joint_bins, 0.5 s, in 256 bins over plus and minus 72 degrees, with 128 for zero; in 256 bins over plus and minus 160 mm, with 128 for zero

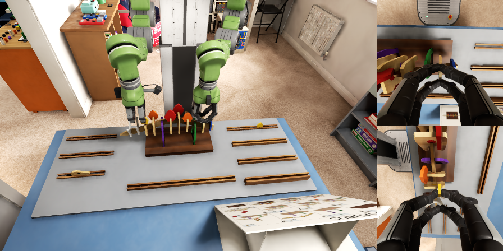R joints 3 -21 86 50 110 159 105, 473 -220 189, -3 0 -100, 100 3 -3, 0, tips 18 -8 145, 18 7 146, -18 5 145, -18 -5 145. L joints -25 -17 79 50 58 -145 -7, 457 22 158, 0 0 -100, 1 100 0, 0, tips 18 4 145, 18 -6 146, -18 -4 146, -18 6 146. Torso joints 753. Base. Camera 987 -115 698, -67 10 -74, 11 99 4

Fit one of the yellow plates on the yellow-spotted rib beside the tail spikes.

128 129 122 132 130 125 130 0 128 128 128 128 128 128 128 128 128 128 128 128 128 128 128 128 128 128 128 0 128 128 128 128 128 128 128 128 128 128 128 128 128 128 128 128
